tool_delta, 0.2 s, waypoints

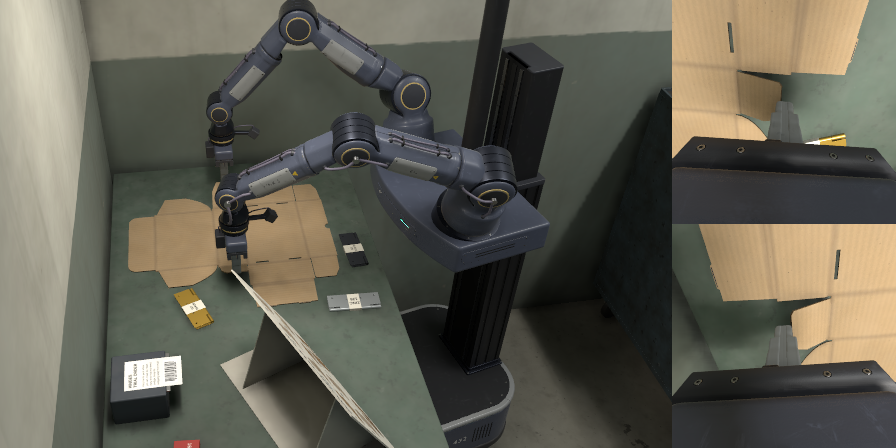R -260 1250 1736, 0 100 1, 19 1 -98, 0. L -189 1249 1364, 0 100 -1, 20 -1 -98, 0. Base. Camera 1307, 3 63 78, 100 -4 0

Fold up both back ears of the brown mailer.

R500486510499500500501 L500514511501500500501 B500500500
